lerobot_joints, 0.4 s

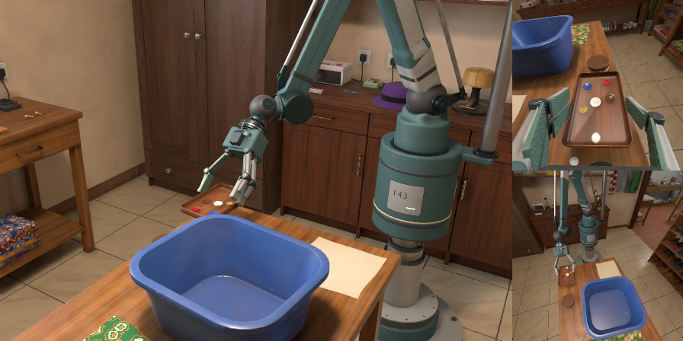R joints 37 29 154 37 51 -41, 765 -376 94, 78 0 -63, -10 -99 -12, 119. Torso joints 88. Camera 1846 380 760, -79 -46 -41, -51 86 1
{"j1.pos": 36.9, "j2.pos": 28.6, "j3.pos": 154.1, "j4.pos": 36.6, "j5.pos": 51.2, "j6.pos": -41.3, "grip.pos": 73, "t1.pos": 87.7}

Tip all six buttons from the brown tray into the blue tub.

{"j1.pos": 35.1, "j2.pos": 22.3, "j3.pos": 143.0, "j4.pos": 40.6, "j5.pos": 52.7, "j6.pos": -46.8, "grip.pos": 67, "t1.pos": 87.7}
